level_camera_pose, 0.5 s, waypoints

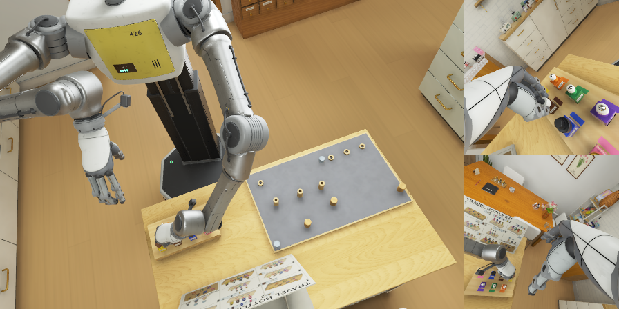R -375 706 369, 0 100 0, 5 0 -100, 104, tips 9 -10 133, 25 112 135, 7 113 135, -11 113 131. L -367 1167 343, 1 100 -1, 100 -1 0, 16, tips 16 -34 134, 26 -66 135, 7 -66 134, -11 -46 60. Base. Camera 1253, -11 86 50, 99 13 0
R406676342500600500505500400104t500500500i500500500m500500500r500500500 L408792336501600499600499500016t500500500i500500500m500500500r500500500 B500500500

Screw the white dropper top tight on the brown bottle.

L408792336500600500588500452019t500501500i500499500m500499500
